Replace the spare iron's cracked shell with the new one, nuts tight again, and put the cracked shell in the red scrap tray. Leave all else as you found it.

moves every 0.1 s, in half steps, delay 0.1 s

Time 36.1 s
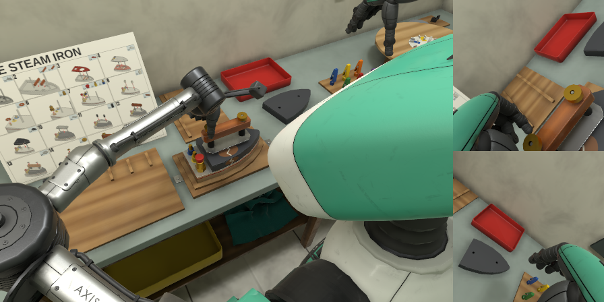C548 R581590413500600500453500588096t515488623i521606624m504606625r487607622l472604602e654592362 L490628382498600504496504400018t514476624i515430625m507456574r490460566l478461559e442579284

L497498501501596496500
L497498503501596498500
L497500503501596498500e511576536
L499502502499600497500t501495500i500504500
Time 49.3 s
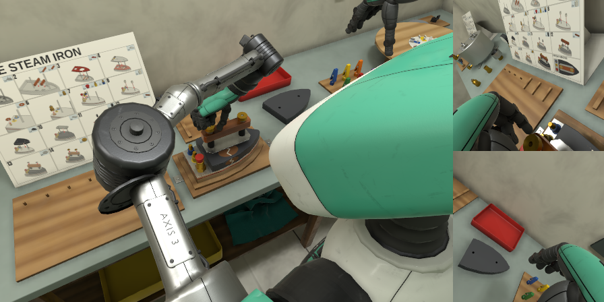C548 R581590413500600500453500588096t515488623i521606624m504606625r487607622l472604602e655591362 L490628383495600500599505486019t515477624i515430625m507457573r490460563l478460557e468570310

L499498496500626500500r500500502l501500502
L499500497500626500500r500500502
L499498502501624498500
L497498501503618499500r500500501l500501501e431534419
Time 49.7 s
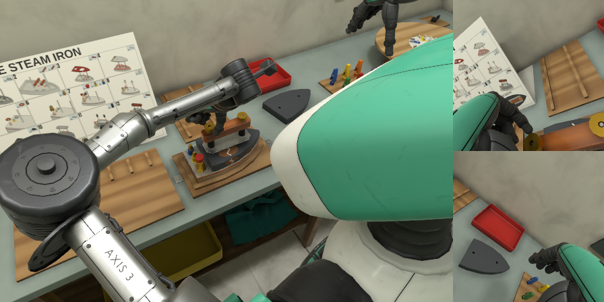C548 R581590413500600500453500588096t515488623i521606624m504606625r487607622l472604602e655591361 L490628382497600503542504409019t515477624i515429625m507456574r490460566l479460559e450572293

L498498499503612499500
L498498499503604499500
L497496503501598498500
L497500503501594498500
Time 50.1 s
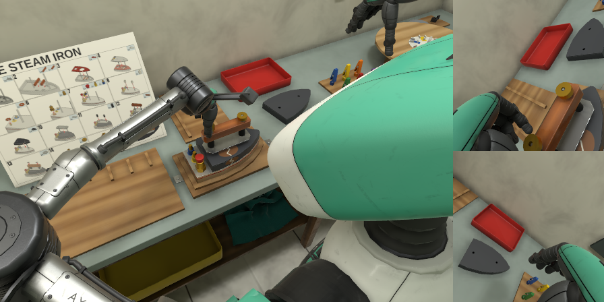C548 R581590413500600500453500588096t515488623i521606624m504606625r487607622l472604602e654592362 L490628382500600504471504404019t515477624i515429625m507456574r490460566l478461560e442580283

L499500504501594498500
L497500503501592498500e508588537
L497500501499600497500t501495500i500505500e528590560
L497504501499612497500t501491500
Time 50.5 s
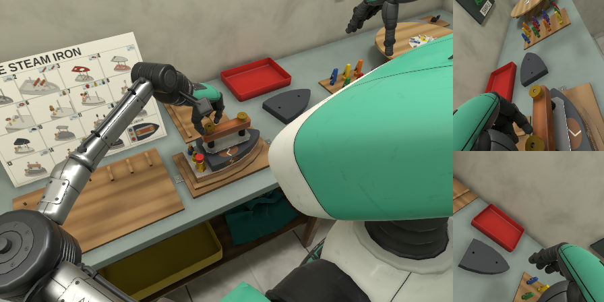C548 R581590413500600500453500588096t515488623i521606624m504606625r487607622l472604602e655592362 L490628383503600504422504437018t515476624i516430625m507456574r490460566l478461560e443595290

L502502501499596497500t500496500i499505500
L504500499499552497500t500497500i499500500
Li500504499
Lt501491497i502510497m500500498r500499498l501499498
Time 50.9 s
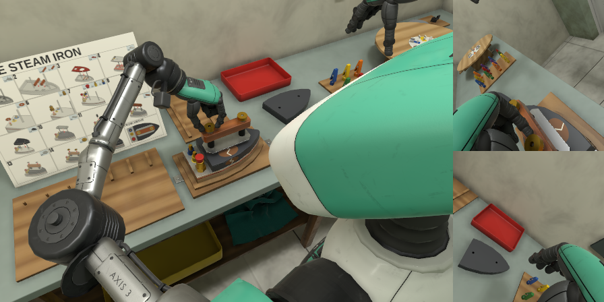C548 R581590413500600500453500588096t515488623i521606624m504606625r487607622l472604602e655592362 L490628383506600502403506476012t515472624i515434625m507456574r490460566l478461560e450598299

Lt501484495i502516495m500500497r500500497l501500497
L500500500499496502500t501484495i502515495
L500500500499456502500m500500497r500500497l501500497
L498498499499408502500t502484496m500500497r500500497e449488427
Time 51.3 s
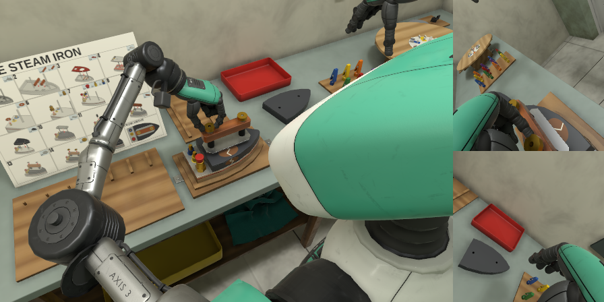C548 R581590413500600500453500588096t515488623i521606624m504606625r487607622l472604602e655592362 L490628383504600502410504457009t515471624i515437624m507456570r490460562l479461556e448598297

L499498497502388501500m500500497l501500497
L499498497503394499500m500500497r500500497l500500498
L501498498503400499500
L501498498501402498500m500500497r500499497l500500498
